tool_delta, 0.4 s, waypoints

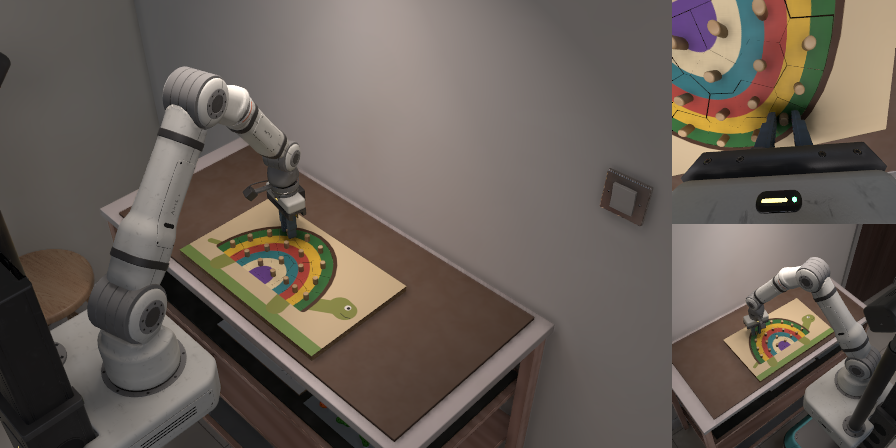R -152 1228 1459, 1 100 0, -53 0 85, 21. Base. Camera 2068, -2 64 77, 100 3 0

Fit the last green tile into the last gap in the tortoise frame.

R500499490500500500500 B500500500
